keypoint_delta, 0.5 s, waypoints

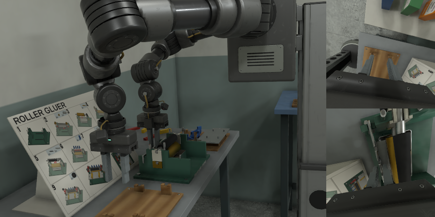R -63 440 1382, 0 100 1, 93 0 -37, 14. L -141 365 894, 0 100 0, -93 0 38, 38. Base. Camera 527, -1 21 98, 100 7 0

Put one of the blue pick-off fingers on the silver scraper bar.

R525437542487501494516500510 L500500500 B500500500
